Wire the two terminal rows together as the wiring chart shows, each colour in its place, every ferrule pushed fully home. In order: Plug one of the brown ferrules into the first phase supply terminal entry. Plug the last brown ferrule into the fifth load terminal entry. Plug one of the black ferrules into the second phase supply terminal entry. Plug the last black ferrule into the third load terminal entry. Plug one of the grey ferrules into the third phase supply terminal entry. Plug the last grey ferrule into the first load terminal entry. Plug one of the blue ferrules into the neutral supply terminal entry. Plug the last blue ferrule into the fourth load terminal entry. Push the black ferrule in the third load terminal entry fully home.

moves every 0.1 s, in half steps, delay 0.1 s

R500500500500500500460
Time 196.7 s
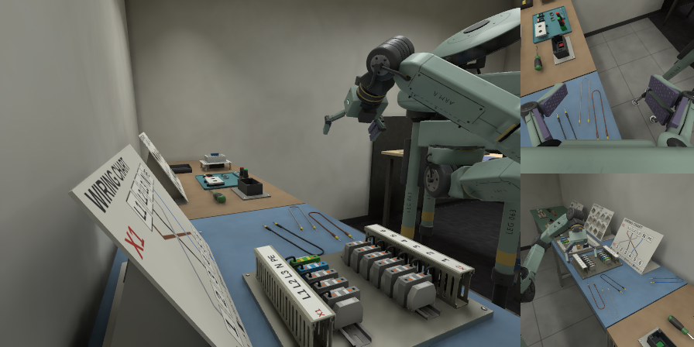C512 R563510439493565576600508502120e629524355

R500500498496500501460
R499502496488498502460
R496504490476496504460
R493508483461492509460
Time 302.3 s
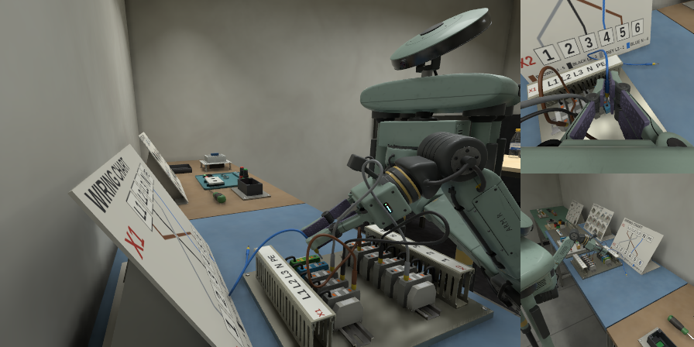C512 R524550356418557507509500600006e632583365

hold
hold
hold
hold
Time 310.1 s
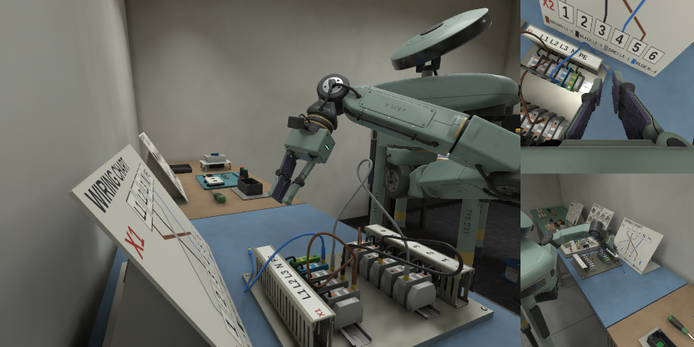C512 R509539382455583467424483563016e609520358

R459544544539458489500
R460546541538458483500
R462548541535458480500
R464548539533456478500
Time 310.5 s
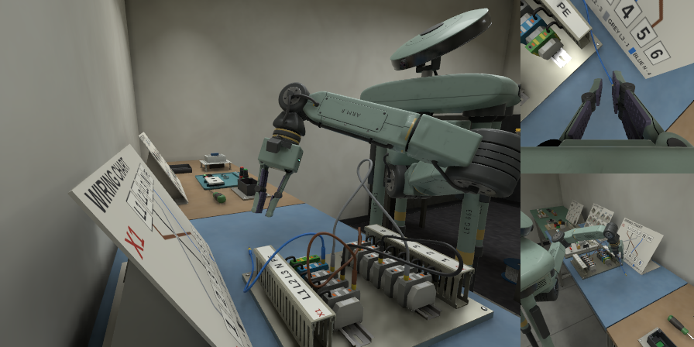C512 R500549391473594480407480529016e591519361

R466550538532454476500
R472548535529458477500e437494525
R474542529523462478500e453490522
R483528519514474485500e466498516
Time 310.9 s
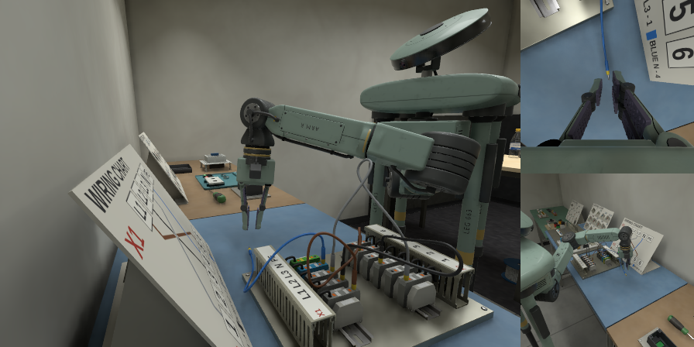C512 R494559399495600496400495494016e577519366

R490520512509484490500
R497510505505492495500
hold
hold
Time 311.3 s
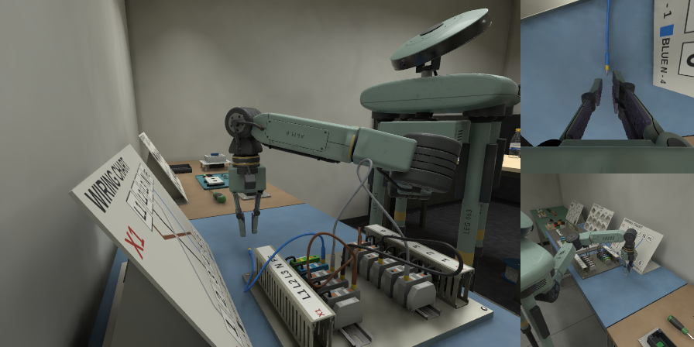C512 R492562400500600500401500487016e574520367

R501506492
R501514484
R504524473
R505532469
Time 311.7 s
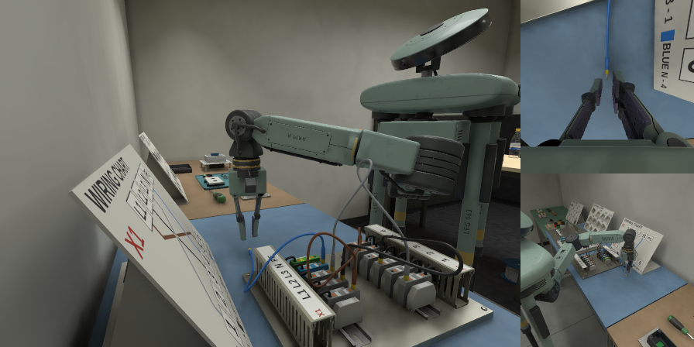C512 R493565397500600500401500487016e576522366

R505536469
R504532475
R503522483
R501514494
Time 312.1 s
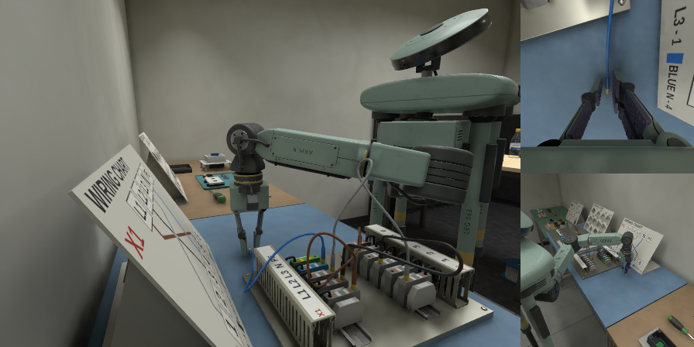C512 R494572392500600500401500487016e579525364

hold
R500502500
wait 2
R500502500500500500492
R500502500500500500492
R500502500500500500492
